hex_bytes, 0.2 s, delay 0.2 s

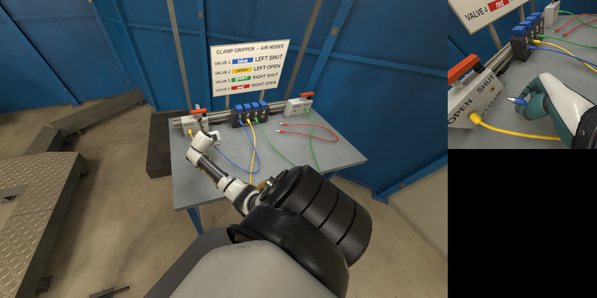R -91 617 617, -45 71 54, 85 16 50, 4, tips 16 33 124, 16 59 126, 7 45 63, -10 43 56, -22 41 51. Base. Head -48 49. Camera 688, 0 76 65, 100 0 0

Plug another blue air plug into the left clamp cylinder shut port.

8B08168A87AE6F6934FFF800800800800800800800800800800800800800800800800800800800800
